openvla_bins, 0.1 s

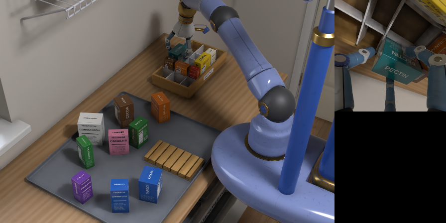R 57 -257 2114, -11 72 68, -54 53 -65, 65, tips 0 -40 146, 35 20 146, -36 21 146. Base. Camera 1273, 1 -76 -65

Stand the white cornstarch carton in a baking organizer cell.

128 128 128 128 128 128 124 128 128 128 128 128 128 128 128 128 128 128 128
